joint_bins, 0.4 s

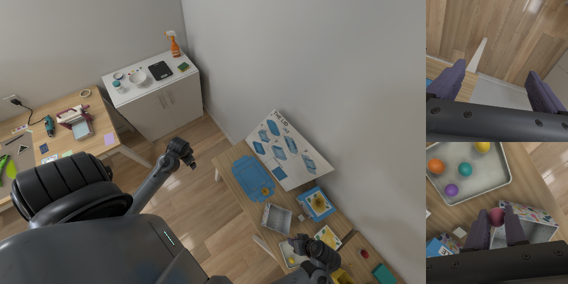R joints -5 -5 28 100 -37 -94 -40, 364 -352 109, 0 0 -100, -75 67 0, 25. L joints -29 -4 9 129 5 -100 -15, 259 296 181, 0 0 -100, 0 100 0, 94. Torso joints 727. Base. Camera 202 42 936, 29 28 -92, 71 -71 0

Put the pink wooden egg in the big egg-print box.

143 139 81 109 167 131 193 43 128 128 128 128 128 128 128 255 128 128 128 128
